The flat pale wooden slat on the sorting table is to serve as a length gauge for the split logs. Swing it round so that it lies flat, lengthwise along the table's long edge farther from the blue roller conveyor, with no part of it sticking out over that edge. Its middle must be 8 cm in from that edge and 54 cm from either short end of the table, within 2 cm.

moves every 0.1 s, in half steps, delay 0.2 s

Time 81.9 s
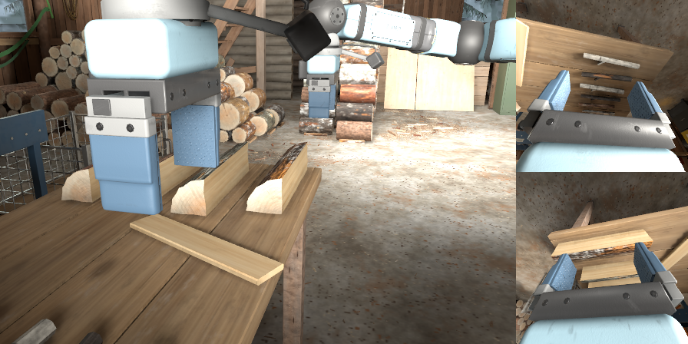C518 R532541473500600500473500404094e621509516 L482528328500600500473500404094e531495242

hold
R487502487500502500500
R469508467500506500500
R449512450500510500500
R438514437500512500500
R433514431500514500500
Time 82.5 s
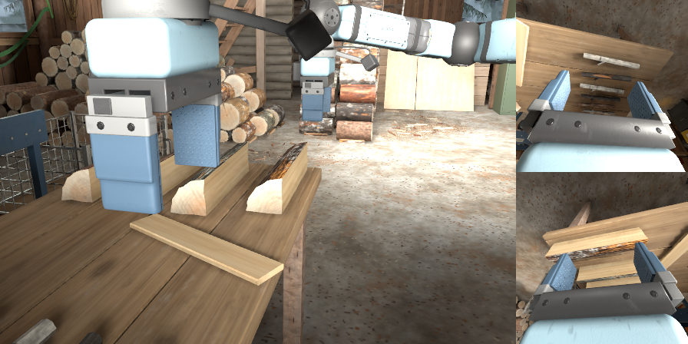C518 R526542467500600500469500405094e614510512 L482528328500600500473500404094e531495242

R433516431500514500500
R433516431500514500500
R433516431502514501500
R432514429501514503500
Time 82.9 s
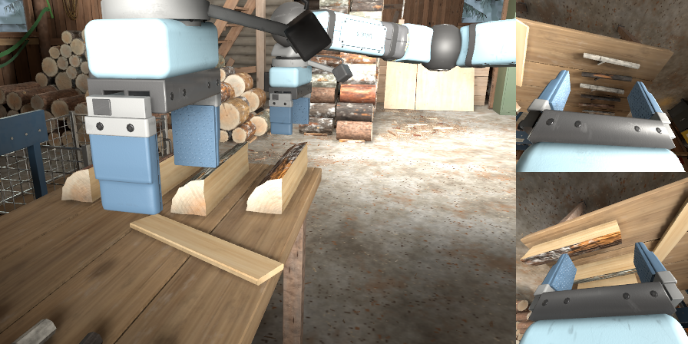C518 R513545453501600500460500408094e601511504 L482528328500600500473500404094e531495242

R433516431499514502500
R434520432500512500500
R434524432500512500500
R436530434499514502500
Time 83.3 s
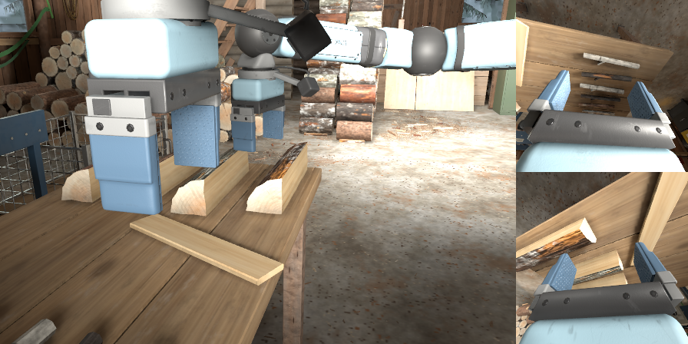C518 R496550436501600500450500414094e583512485 L482528328500600500473500404094e531495242

R437538436501514503500
R441548441502514501500
R447560446500514500500
R457570457499512502500
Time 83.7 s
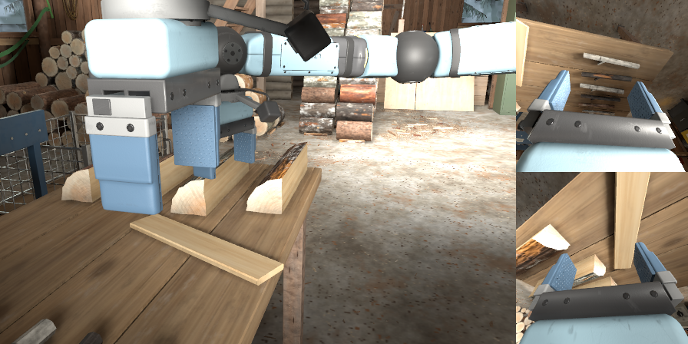C518 R484556423500600500442500419094e574514472 L482528328500600500473500404094e531495242

R468576469501508503500
R479572481
R489558491500502500500
R497536498
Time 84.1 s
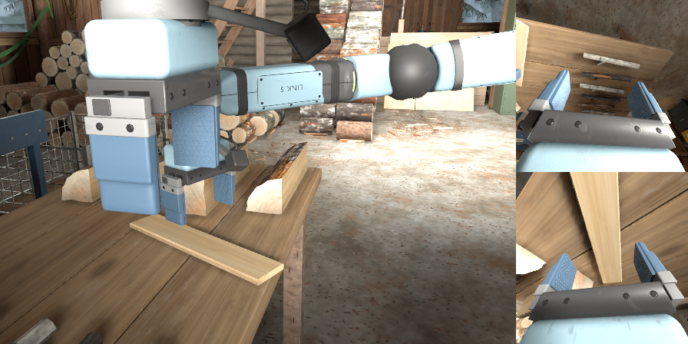C518 R475574413500600500436500424094e567521453 L482529328500600500473500404094e531495242

R499516502
R501502503
hold
hold
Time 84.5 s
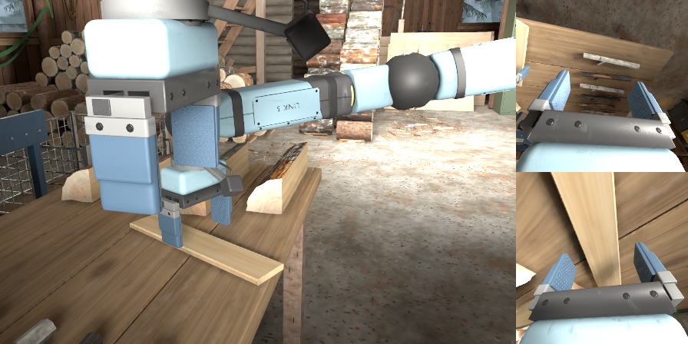C518 R475579413501600500435500424094e567523451 L482528328500600500473500404094e531495242

R500510500
R501524503
R501530503
R500526500
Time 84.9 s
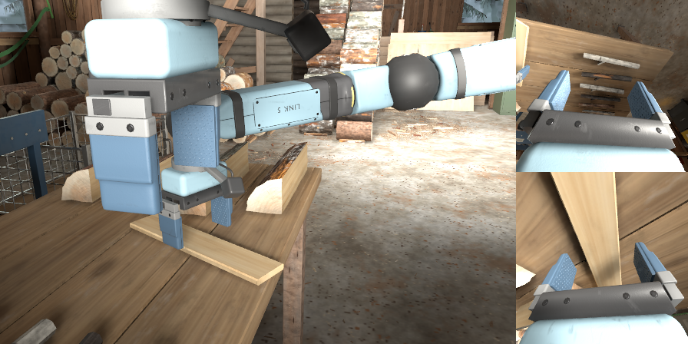C518 R475581414500600500435500424094e567524451 L482528328500600500473500404094e531495242

R500516500
hold
hold
R500500500500500500460
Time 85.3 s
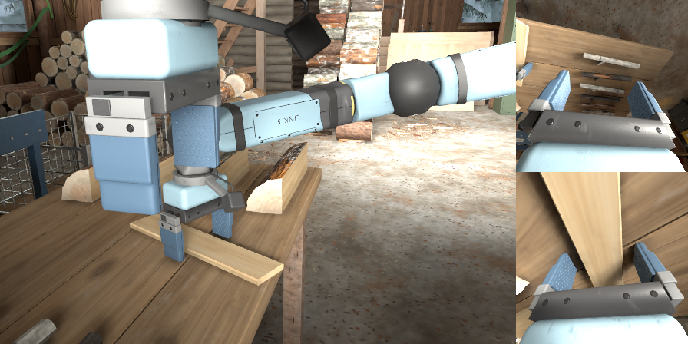C518 R475585414500600500435500424094e567526450 L482528328500600500473500404094e531495242

R500500500500500500460
R500500500500500500460
R500500500500500500460
R500500500500500500460
R500500500500500500490
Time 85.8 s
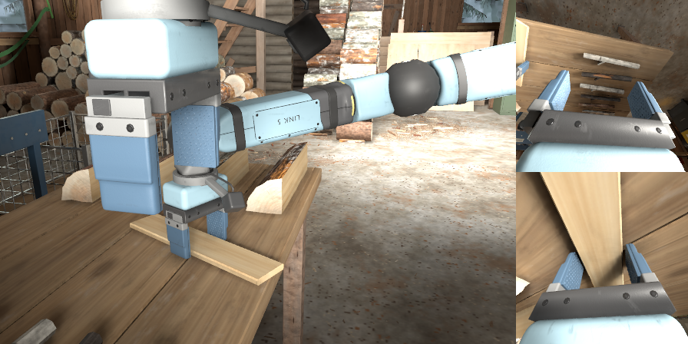C518 R475585414500600500435500424060e567526450 L482528328500600500473500404094e531495242

R500496500500500500490
R500488500500500500490
R498478499
R500472500
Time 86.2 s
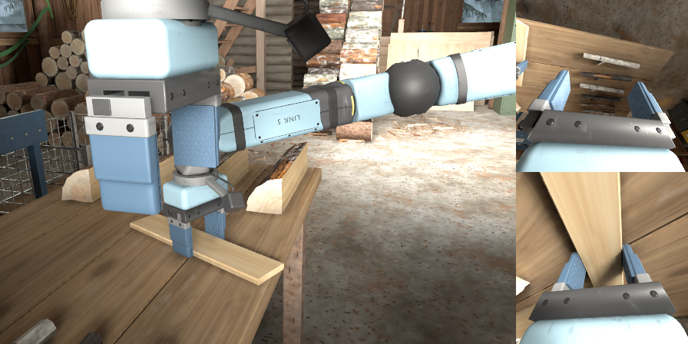C518 R475584414501600500435500424060e567526450 L482529328500600500473500404094e531495242

R500472500
R500484500
hold
hold
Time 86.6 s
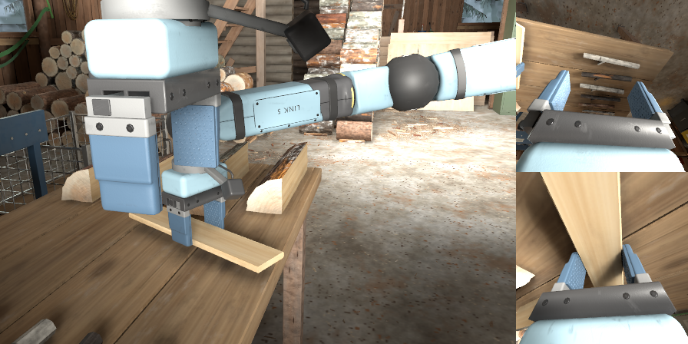C518 R475579414500600500435500424060e567523451 L482528328500600500473500404094e531495242

R490498479500504500500
R480498458500508500500
R480498458502518501500
R486498471501530503500
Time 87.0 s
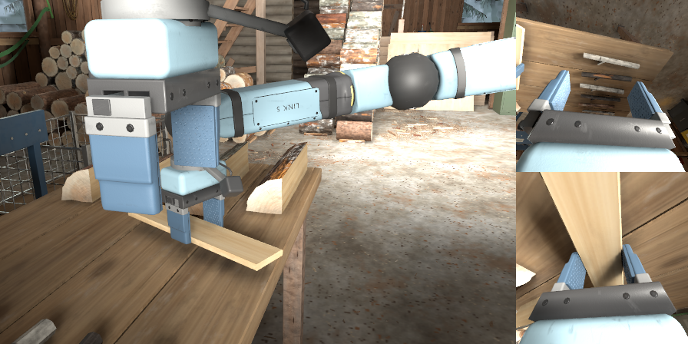C518 R473578411501600500433500425060e565523446 L482528329500600500473500404094e531495242

R489498476499534502500
R489498476500536500500
R492498473500536500500
R493498474500536500500
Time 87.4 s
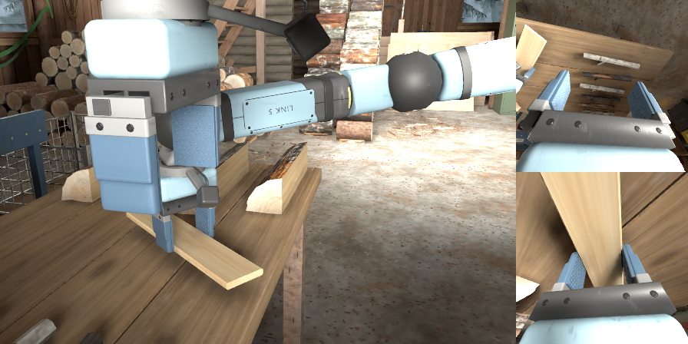C518 R471578405500600500421500439060e564522440 L482528329500600500473500404094e531495242

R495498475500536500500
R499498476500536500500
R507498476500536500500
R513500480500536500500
